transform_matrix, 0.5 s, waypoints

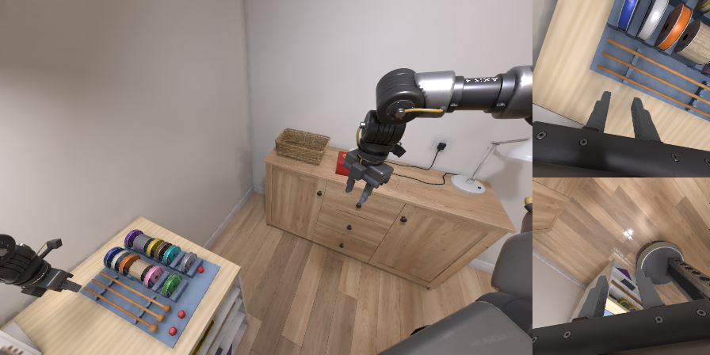R 445 -417 401, 0 0 -100, -98 -18 0, 40. L 595 472 135, 12 -7 -99, -50 -87 0, 32. Base. Head -19 39. Camera 132 -29 810, 73 -25 -63, -33 -94 0
right matrix: 0.184 -0.983 0.000 0.445 -0.983 -0.184 -0.003 -0.417 0.003 0.000 -1.000 0.401; gripper: 0.040
left matrix: 0.860 -0.495 0.123 0.595 -0.490 -0.869 -0.072 0.472 0.142 0.002 -0.990 0.135; gripper: 0.032
base: 0.000 0.000 0.000
head: -0.335 0.687

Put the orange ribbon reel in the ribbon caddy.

right matrix: 0.184 -0.983 0.001 0.445 -0.983 -0.184 -0.003 -0.416 0.004 0.000 -1.000 0.401
left matrix: 0.860 -0.496 0.123 0.594 -0.490 -0.869 -0.072 0.473 0.142 0.001 -0.990 0.135
base: 0.000 0.000 -0.190
